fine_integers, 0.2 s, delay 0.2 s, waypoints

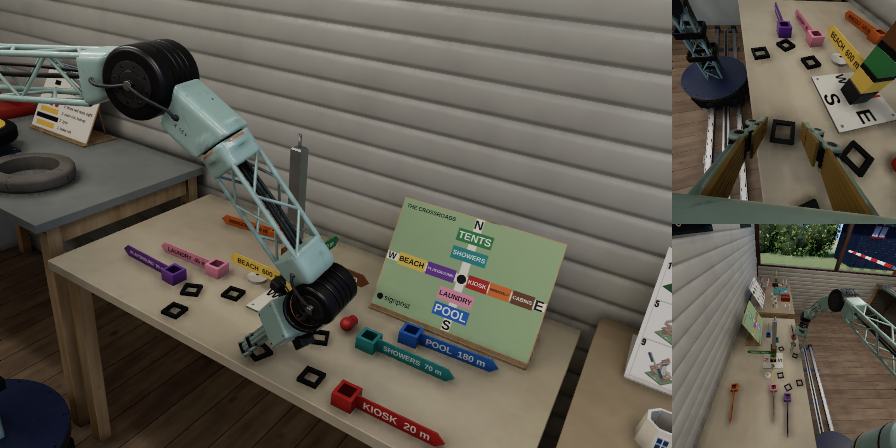R 339 -749 38, 22 60 -77, 94 -34 0, 66. Camera -446 -1371 839, 78 45 -44, 53 -84 8
33877,-74930,3805,-21567,-15099,-7893,6551

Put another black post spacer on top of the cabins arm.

33944,-74597,3130,-21658,-15034,-7835,6553
